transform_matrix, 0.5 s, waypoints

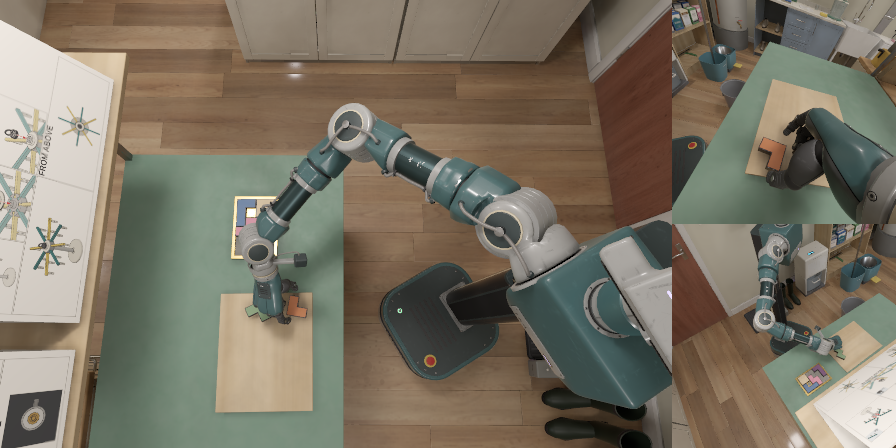R 455 -283 60, -27 22 -94, 66 75 -1, 43, tips 15 7 125, 15 86 126, 6 43 74, -10 40 66, -22 40 59. Base. Camera 400 -165 1172, -13 -21 -97, -86 50 0
matrix: -0.703 0.658 -0.270 0.455 0.618 0.753 0.225 -0.283 0.351 -0.009 -0.936 0.060; gripper: 0.043; thumb: 0.015 0.007 0.125; index: 0.015 0.086 0.126; middle: 0.006 0.043 0.074; ring: -0.010 0.040 0.066; little: -0.022 0.040 0.059
base: 0.000 0.000 0.000

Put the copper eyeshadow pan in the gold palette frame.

matrix: -0.721 0.631 -0.285 0.454 0.592 0.776 0.220 -0.278 0.360 -0.010 -0.933 0.048; middle: 0.006 0.043 0.073; little: -0.021 0.040 0.059
